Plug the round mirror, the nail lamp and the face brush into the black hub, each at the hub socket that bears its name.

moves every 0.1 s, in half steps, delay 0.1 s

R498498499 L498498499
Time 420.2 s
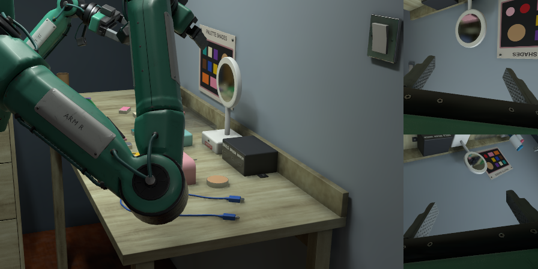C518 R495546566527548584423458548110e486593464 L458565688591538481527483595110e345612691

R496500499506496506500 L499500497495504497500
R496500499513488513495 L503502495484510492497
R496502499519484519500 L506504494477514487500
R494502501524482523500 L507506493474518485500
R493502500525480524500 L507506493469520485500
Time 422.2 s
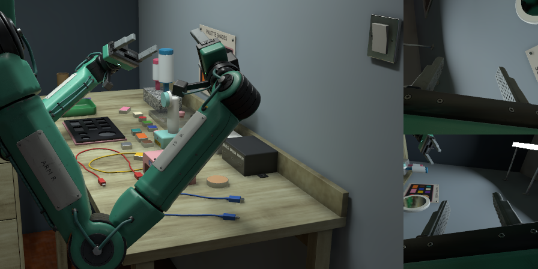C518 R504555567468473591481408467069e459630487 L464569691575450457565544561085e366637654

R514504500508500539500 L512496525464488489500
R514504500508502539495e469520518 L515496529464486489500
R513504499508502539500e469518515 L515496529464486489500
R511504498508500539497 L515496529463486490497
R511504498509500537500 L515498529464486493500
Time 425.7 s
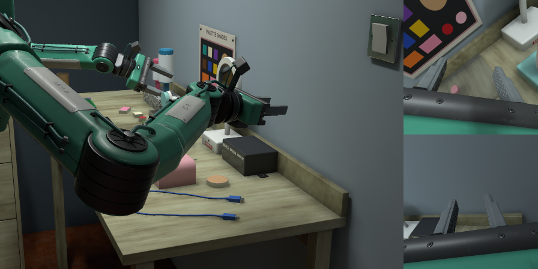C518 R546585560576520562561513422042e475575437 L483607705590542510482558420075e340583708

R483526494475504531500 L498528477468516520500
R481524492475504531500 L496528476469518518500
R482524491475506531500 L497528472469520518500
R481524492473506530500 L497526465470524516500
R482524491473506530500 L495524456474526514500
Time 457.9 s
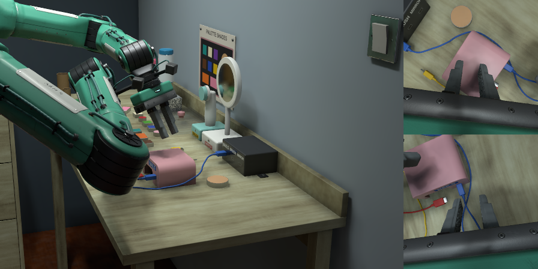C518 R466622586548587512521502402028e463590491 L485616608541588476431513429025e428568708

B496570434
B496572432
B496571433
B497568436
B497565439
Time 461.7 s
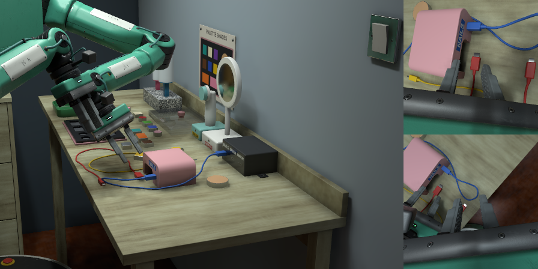C518 R443607585547587486468502405028e378576511 L461632608555578469418544464035e471579709

L509528494500498500496
L509534494e495512493
L506532497e495510495
L500528498497500505500
L494522501494500511500
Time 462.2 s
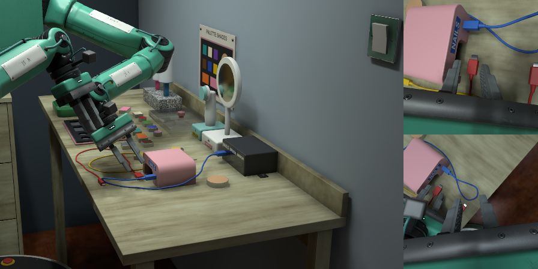C518 R444607585547587486468502405028e378576511 L463637606555578470418544463031e470581707

L487516498490500522500
L483512495485500531500
L481508493484500535500
L479510494484500537500
L479512494486500533500
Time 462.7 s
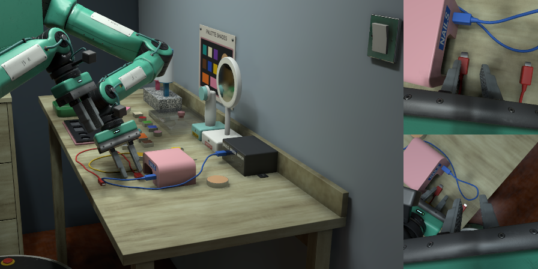C518 R444607585547587486468502405028e378576511 L461642605538584462411522460031e468586714

L479516494487502529468e494512525
L481518495491502520500
L481520497
hold
hold
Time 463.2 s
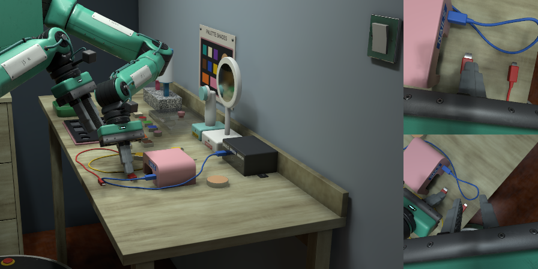C518 R443607586547587486468502405028e378576511 L459641604523586454409502459000e468587720

hold
L486506499
L487492498503500506516
L498484500504498499500
L509478504506494491531
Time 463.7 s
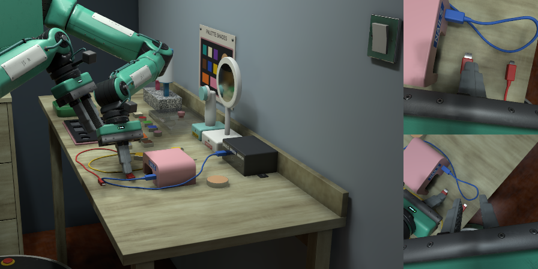C518 R444607585547587486468502405028e378576511 L458641604522586455409501459001e468587719

L512478508508492486500
L512482508505492485500
L507488507504496491500
L503494504
hold
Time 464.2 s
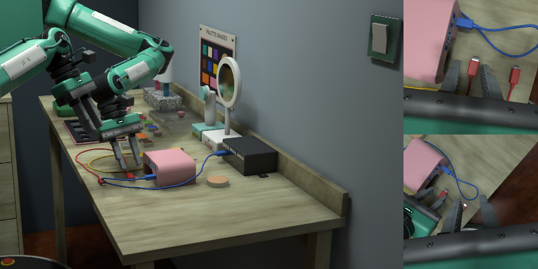C518 R443607585547587486468502405028e378576511 L460637605532586460412512454032e469584716

hold
L494504501498508500500
L492510499498514500497
L492520499500514498500
L494524501500510500500
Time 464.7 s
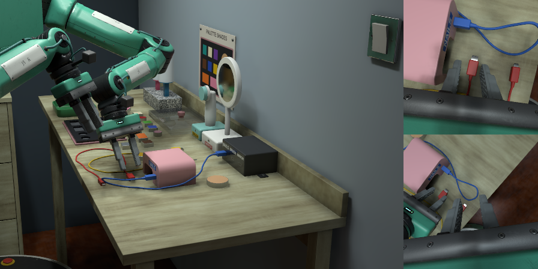C518 R443607585547587486468502405028e378576511 L460637605531586459410512458030e469584717

L492524499499506504500
L492520499496502509500e497508507
L487516498493500516500
L485508497493500518500
L487504498496500511500
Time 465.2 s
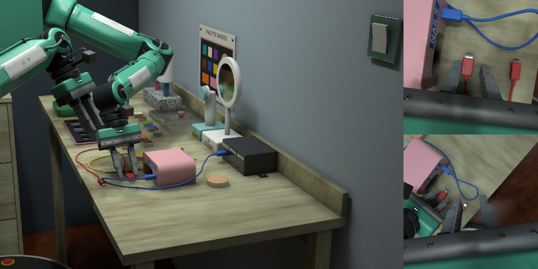C518 R443607585547587486468502405028e378576511 L458643604524586456407507463029e468586718

hold
hold
L496502501500500500471
hold
hold
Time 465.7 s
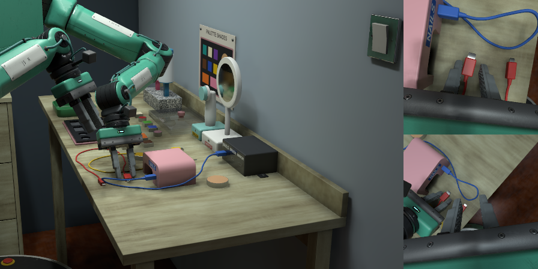C518 R444607585547587486468502405028e378576511 L456644603518586453407500463017e468587719

hold
hold
hold
L500482502
L497466507500498500500
L485466527500486500500
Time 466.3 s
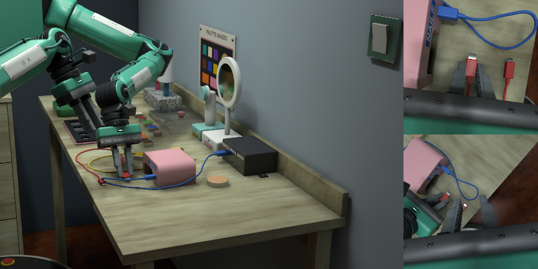C518 R444607585547587486468502405028e378576511 L456641603519586453407500463017e468587719

L471482552500474498500
L458494573500476498500
L454500582500484500500e488514557
L464508570500492500500e489508553
L474516549e489510541
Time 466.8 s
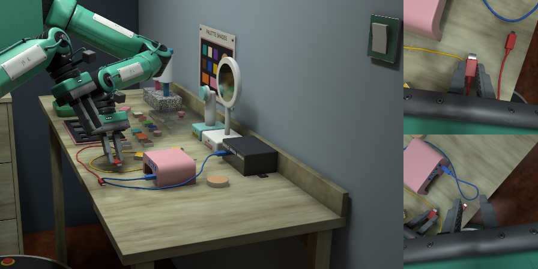C518 R443607585547587486468502405028e378576511 L448638619526586457415500448017e466589729

L487524527e492510522
L496524509
L498516502
hold
hold
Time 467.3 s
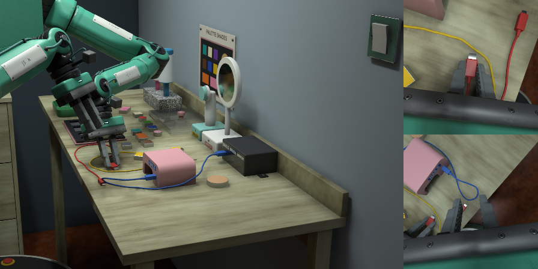C518 R444607585547587486468502405028e378576511 L446644624526586457415500448017e464592734

hold
L500498500500500500514
hold
hold
hold
R501500504 L496496503
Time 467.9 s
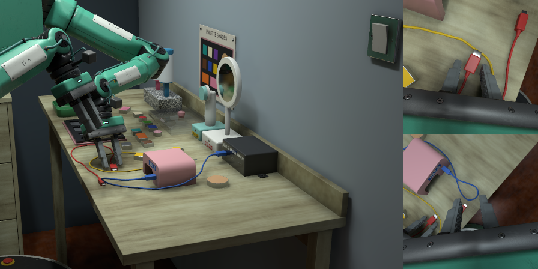C518 R444607585547587486468502405028e378576511 L446644624526587457415500448031e464592734

R515508516 L494482511
R532516531 L496466521500498500500
R552526550 L518460533500488500500
R568534563500498500503 L545460545500478500500
R577538567500494500500 L571462554498470500500
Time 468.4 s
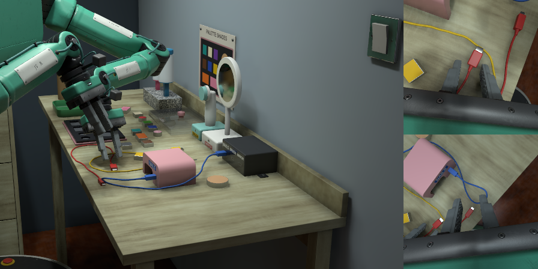C518 R450611591547587486468502405028e386580516 L446638628528587458417500445031e465589737

R580540563500490502500e565518555 L586466560500464498503e500468555
R579540555501478504500 L589472563500460498500e497468551
R575536545501468506500 L582478562500460500500
R567528543499464508500 L563490556500460500500
R561516546499462508500 L541500547500460498500
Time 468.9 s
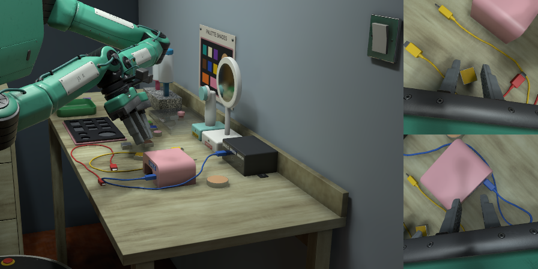C518 R471622606546589493483501402031e402585529 L468630643539586469439500421034e464582751

R560506550499462508500 L527506536500460498500
R558502552499462508500 L519506527502460498500
R559500554499460508500 L516504523502460500500e501512484
R556500553499462508500 L516502521500460500500e503510483
R549498548499466506500 L514502520500460498500e501512484
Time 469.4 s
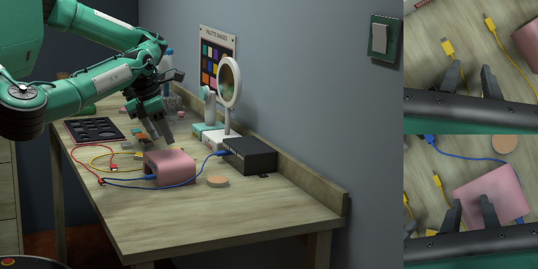C518 R488625620538592506517500402031e414582540 L476632652548587485471500404034e462585752

R540498540499472504500 L512504520500460498500
R522498522498484502500 L511504518500460500500
R505498507 L511504518500460500500
L511502518502460498500
L509502519502462498500
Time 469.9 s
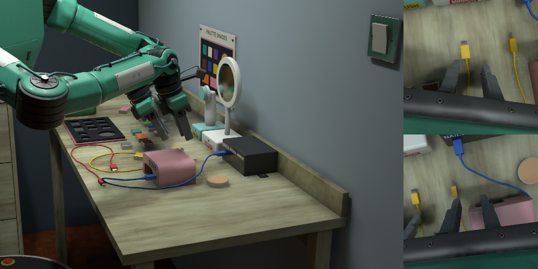C518 R497625628532594512537500407031e421579548 L480633657550587502504499400034e462589748

L509502517500464500500e501510484
L509502515500468500500
L506500509500480500500
hold
hold
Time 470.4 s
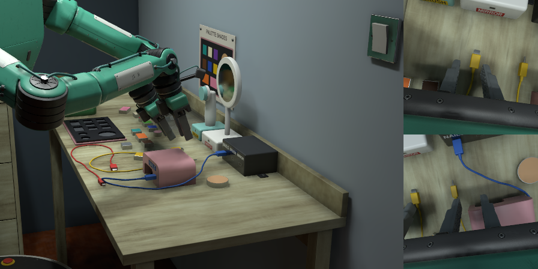C518 R496625628532594512537500407031e421580548 L484634662546587518537500407034e461592744

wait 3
R498498498 L498498498
R497498496
L498498498
hold
hold
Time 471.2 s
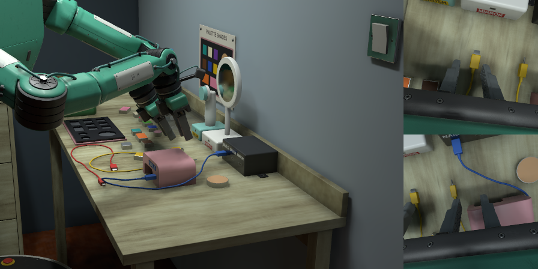C518 R496625628532594512537500407031e421580548 L484634661546587518537500407034e461592744

L508512497500504500500
L517526495502506500497
L515532495502506500500
L509532496
R498498500 L504530499
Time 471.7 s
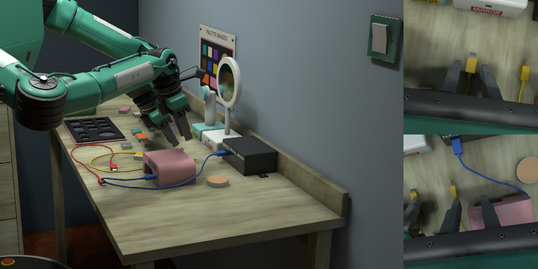C518 R496625628532594512537500407031e421580548 L487640660547587517534501406031e461593744

L500524500500502498500
L498514500
hold
hold
L500500500500500500469
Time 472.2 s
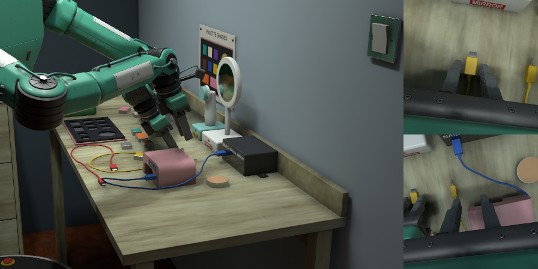C518 R496625628532594512537500407031e421580548 L487644660548586517533500405030e460595744

hold
hold
hold
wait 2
R505502505 L496484503e506488501
R508506513 L494472509
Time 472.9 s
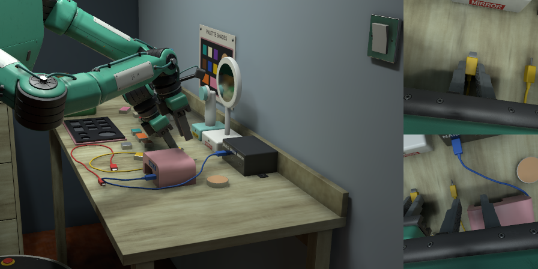C518 R496625628532594512537500407031e421580548 L487644660548586516533500405017e460595744

R496514525 L479478532
R484526535 L464490557
R487536541e509516527 L461486568
R499542537 L469478565
R505538528 L482472548
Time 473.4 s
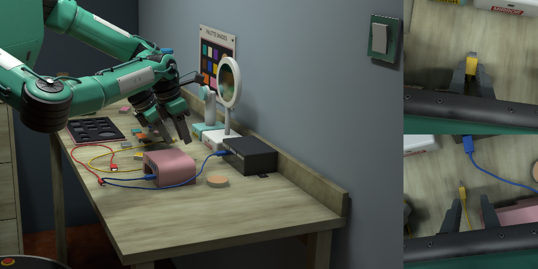C518 R496630635532594512537499407031e423582553 L482640670548586516532500405017e457592755

R503528518 L494472532
R501512508 L499480514
hold
hold
hold
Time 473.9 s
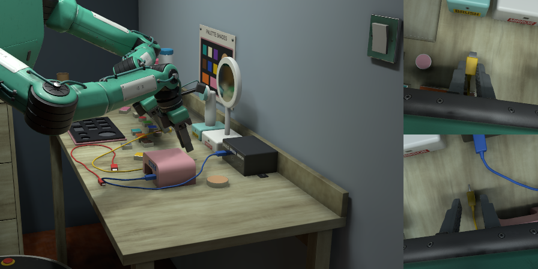C518 R497637639532594512537499407031e424585557 L480635678548586516533500405017e455589762

R498512498502498500497
R498528500
R498534498
R496530501500498500500
R498526498
